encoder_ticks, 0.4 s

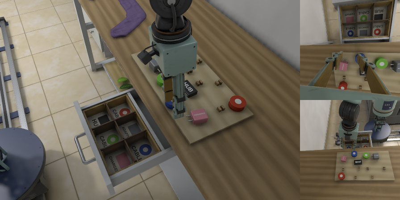R joints 33 48 91 -6 35 -17, 766 -499 198, 6 -11 -99, 19 98 -10, 64. Torso joints 154. Base. Camera 495 -850 755, 30 55 -78, 88 -47 0
2421,2590,3088,1975,2446,1856,64,154,0,0,2048

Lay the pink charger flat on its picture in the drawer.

2433,2682,2858,2047,2653,1860,64,154,0,0,2048
